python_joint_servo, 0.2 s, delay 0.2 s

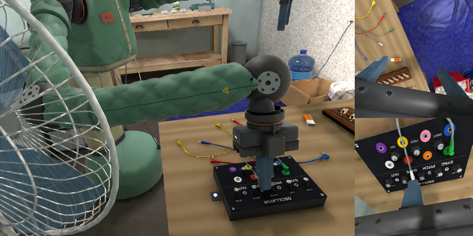R joints 57 43 -46 74 47 -96 72, 950 -506 59, 15 -21 -97, 82 58 0, 0. L joints 96 18 -86 76 93 -97 58, 899 -23 295, 0 0 -100, 0 100 0, 110. Torso joints 562. Camera 969 -866 409, -44 75 -50, 88 47 -7
right.servo_j([1.002, 0.751, -0.811, 1.294, 0.819, -1.678, 1.254])
right.gripper.move(0.000)
left.servo_j([1.670, 0.321, -1.495, 1.322, 1.629, -1.693, 1.008])
left.gripper.move(0.110)
torso.move(0.562)

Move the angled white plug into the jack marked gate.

right.servo_j([0.994, 0.748, -0.813, 1.285, 0.815, -1.666, 1.252])
left.servo_j([1.670, 0.319, -1.496, 1.317, 1.629, -1.694, 1.006])
